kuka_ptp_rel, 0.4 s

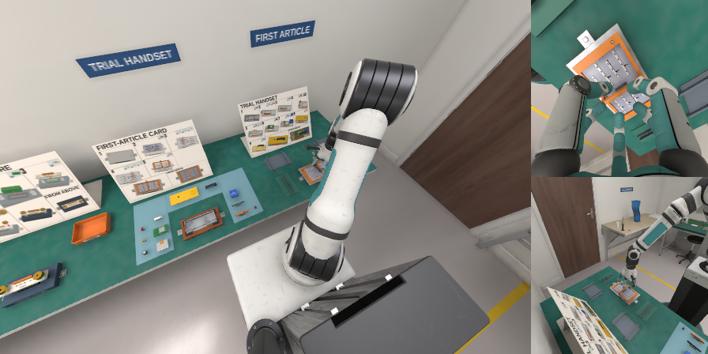R joints 45 30 113 6 31 37, 431 -354 87, 12 -4 -99, 4 -100 4, 44, tips 0 -30 146, 29 -9 147, 18 24 146, -18 24 147, -29 -9 147. Torso joints 681. Base. Camera 8 155 817, 52 -24 -82, -41 -91 0

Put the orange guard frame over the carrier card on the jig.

PTP_REL {A1 6.36, A2 -9.13, A3 12.49, A4 32.63, A5 -8.26, A6 -35.10}
GRIP(44.6)
